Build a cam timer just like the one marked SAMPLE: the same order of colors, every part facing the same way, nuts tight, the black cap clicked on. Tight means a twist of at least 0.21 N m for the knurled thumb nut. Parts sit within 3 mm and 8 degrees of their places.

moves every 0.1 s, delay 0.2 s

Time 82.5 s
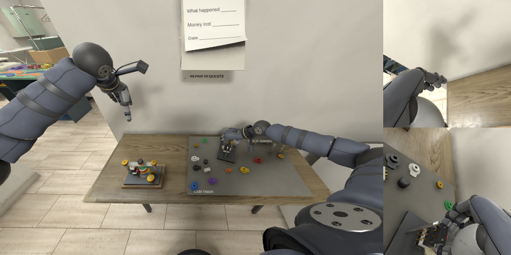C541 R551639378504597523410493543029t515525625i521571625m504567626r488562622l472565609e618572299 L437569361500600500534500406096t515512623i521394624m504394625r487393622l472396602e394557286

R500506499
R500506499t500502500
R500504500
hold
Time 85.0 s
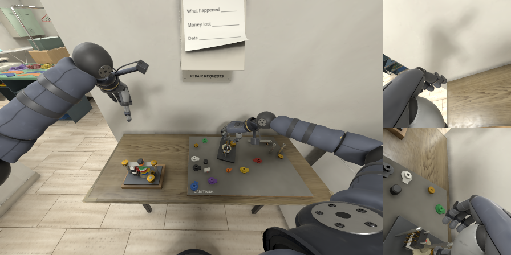C541 R551626378504597523410493543039t515520624i521574625m504574626r488574622l472577610e620568297 L437569361500600500534500406096t515512623i521394624m504394625r487393622l472396602e394557286

R495501496499512500500t500498500i500502500m500502499r500502500l500502500
R489501491499523499500
R486500489500527499500m500501500
R486499489501528499500
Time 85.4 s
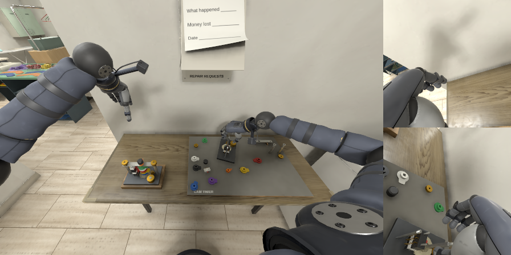C541 R549627376507598521416494554041t515519624i521575625m504575625r488575622l472578610e620567297 L437569361500600500534500406096t515512623i521394624m504394625r487393622l472396602e394557286

R486500490501529499500
R486501491500530500500e486520516
R486503491500531500500e480524520
R486505490500531499500
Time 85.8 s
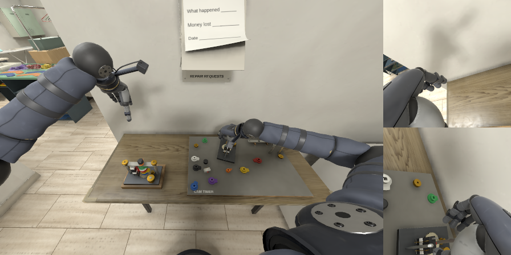C541 R544627372517597517446495584043t515518624i521576625m504576625r488576622l472578610e618572300 L437569361500600500534500406096t515512623i521394624m504394625r487393622l472396602e394557286

R486507489500531499500
R486509489499531499500
R486511489499531499500
R487512490499530499500
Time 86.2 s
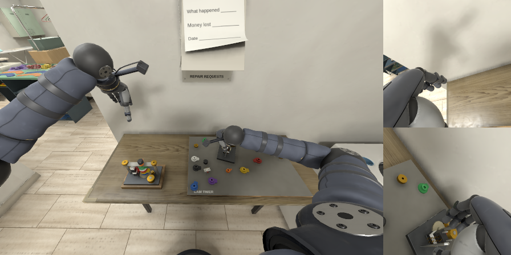C541 R538629367522597508491494599043t515518624i521576625m504576625r488576622l472578610e608584309 L437570361500600500534500406096t515512623i521394624m504394625r487393622l472396602e394557286

R488512491499526499500
R490510492499520499500e472513512
R492509493499517499500e482488520
R493508494499516499500e486466528
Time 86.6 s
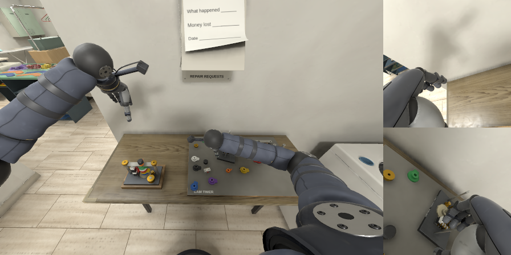C541 R533634362523597497533495594043t515518624i521576625m504576625r488576622l472578610e592597316 L437570361500600500534500406096t515512623i521394624m504394625r487393622l472396602e394557286

R493509494498520500500e481457531
R491511492498525500500e473461529
R489513491499528500500e467470524
R488513490499530500500e469482517
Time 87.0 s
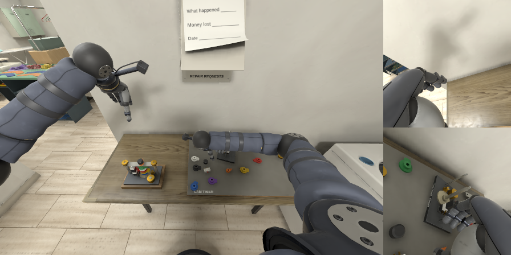C541 R529638359522597489559496581043t515518624i521576625m504576625r488576622l472578610e584586327 L437569361500600500534500406096t515512623i521394624m504394625r487393622l472396602e394557286

R489513489499531500500e470491512
R489514489499530500500e473497508
R488515489499530500500e476498506
R488515489499530500500e477495506
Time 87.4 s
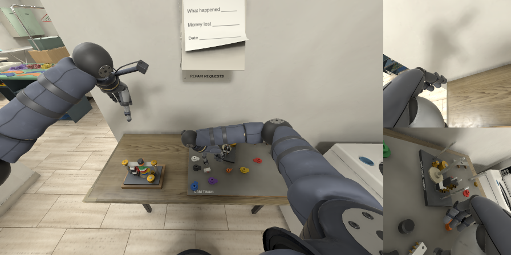C541 R524644354515597480588496547043t515518624i521576625m504576625r488576622l472578610e570577335 L437569361500600500534500406096t515512623i521394624m504394625r487393622l472396602e394557286

R491510492500522500500e485495504
R496503496500510500500e495498501
R500500499e500499500
hold
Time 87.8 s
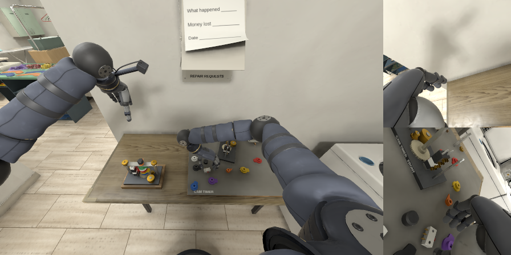C541 R519649350506597475599496511043t515518624i521576625m504576625r488576622l472578610e561575337 L437569361500600500534500406096t515512623i521394624m504394625r487393622l472396602e394557286

hold
hold
R499508500500499500500e496498501
R500516499e494498501
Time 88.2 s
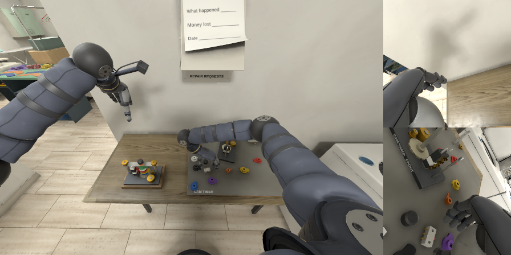C541 R519649350506597475599497510043t515518624i521576625m504576625r488576622l472578610e561575337 L437569361500600500534500406096t515512623i521394624m504394625r487393622l472396602e394557286

R500516499500499501500e496503500
R500513499e496504500
R500510500e496503500
R500506501e499505499
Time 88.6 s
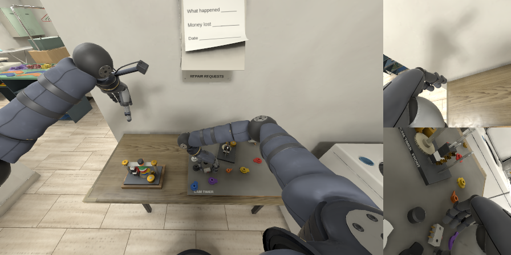C541 R519655350506597475599497512043t515518624i521576625m504576625r488576622l472578610e559575338 L437569361500600500534500406096t515512623i521394624m504394625r487393622l472396602e394557286

R500503500e498503500
hold
hold
hold
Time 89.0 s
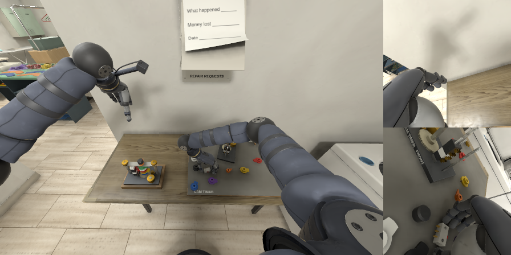C541 R519658350506597475599497512043t515518624i521576625m504576625r488576622l472578610e558576337 L437569361500600500534500406096t515512623i521394624m504394625r487393622l472396602e394557286

R501500500t500505500i500496500m500495500r500495500l500496500
hold
Rt500505500i500496500m500495500r500495500l500496500
Rt500504500i500496500m500496500r500496500l500496500
Rt500503500i500496500l500496500
Rt500503500i500499500r500495500l500494500
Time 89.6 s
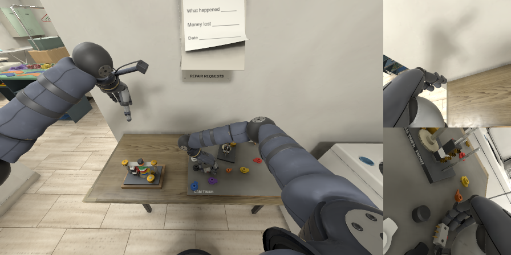C541 R519658350505597475599497512034t515523624i521572625m504571625r488571622l472574610e558576338 L437569361500600500534500406096t515512623i521394624m504394625r487393622l472396602e394557286

Rt501512497i500495499m500498499
Rt502519495i500491498m500496498
Rt501514496i500492498m500497499
R500499500t501511497i499491498m500497499r500498500l500498500
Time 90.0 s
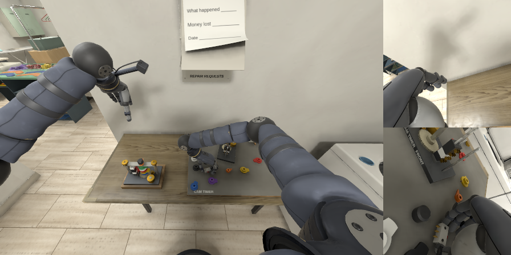C541 R519658350505597475599497512029t515526624i521571625m504568625r488566622l472568610e558576338 L437569361500600500534500406096t515512623i521394624m504394625r487393622l472396602e394557286

R500496500t502508498i499491498m500499500
R500492500t502506499i499491499e499492502
R502484502500494500500t502506499i500492499e502483503
R506475505500484500500t501505499i500493499e508475503
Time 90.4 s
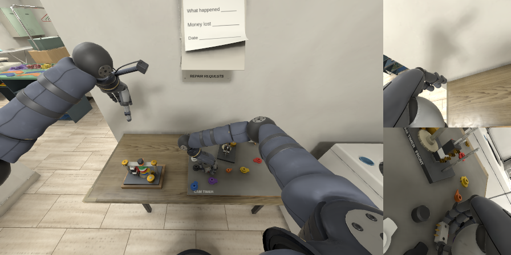C541 R519657350505597475599497512025t514528623i521572625m504564624r488564622l472566610e558576338 L437569361500600500534500406096t515512623i521394624m504394625r487393622l472396602e394557286

R510469508500476499500t501504500m500501501e514471502
R511468510500472499500t501502500i499495499e518472500
R511468511500470500500t501501500m500501501e520472498
R512469511500470500500i499497499m500501500
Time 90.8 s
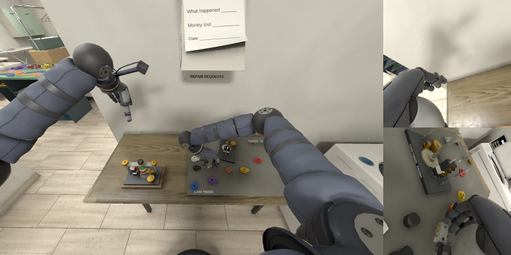C541 R522647352511597477594497533026t515527624i522572626m504565624r488563622l472566610e562566339 L437570361500600500534500406096t515512623i521394624m504394625r487393622l472396602e394557286

R512473510500471500500t500501499
R511478509500471500500t500501500i500498500m500501500
R512483510500471500500i500497500
R512487510500471500500t501505499i500496499
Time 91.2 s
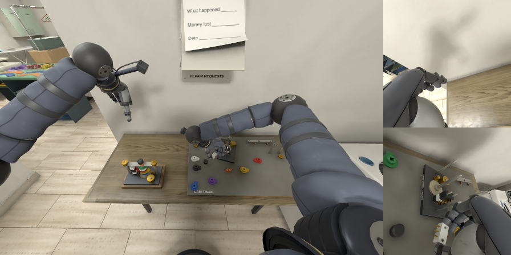C541 R527634358520597484570497572028t515525624i521571625m504566625r488563622l472566610e572554337 L437569361500600500534500406096t515512623i521394624m504394625r487393622l472396602e394557286

R512491510500470500500
R512493510500470500500m501499500r500499500l500499500
R513495510500471500500i500495500
R513497509500471500500t500506499i500494499
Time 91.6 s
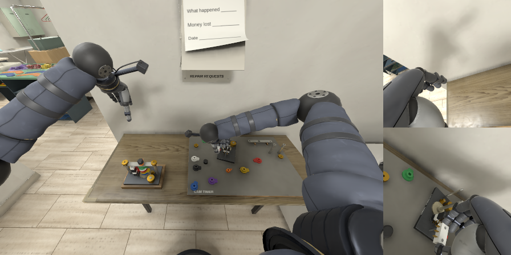C541 R533628363525597495530497595028t515525624i521571625m504566625r488563622l472566610e587550330 L437569361500600500534500406096t515512623i521394624m504394625r487393622l472396602e394557286

R513498509500470500500m500499500
R512499510500470501500t500505499i500495499e536510469
R513500510500471501500i500496500e533513468
R514500510500471500500t501504500
